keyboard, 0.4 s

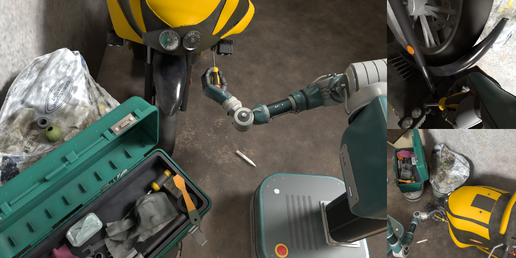R 80 833 727, 5 -18 98, -99 8 7, 18, tips 16 29 124, 22 64 125, 4 58 124, -12 58 122, -28 60 110. Camera 1361, 0 86 50, 100 0 0

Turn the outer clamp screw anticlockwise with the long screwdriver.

> r1 j3 x15
